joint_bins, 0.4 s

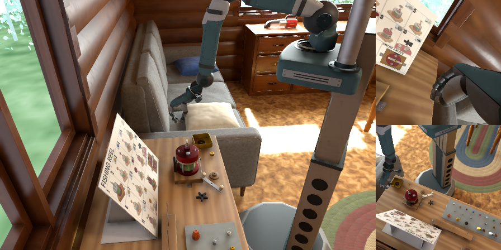R joints -22 68 106 -31 6, 538 211 163, -1 6 -100, 96 29 1, 8, tips 15 36 124, 21 60 125, 4 57 125. Torso joints 939. Base. Camera -72 1126 839, 44 -72 -54, -86 -51 -1

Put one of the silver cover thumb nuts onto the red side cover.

95 120 136 128 127 0 128 127 128 128 128 128 128 128 128 128 128 128 128
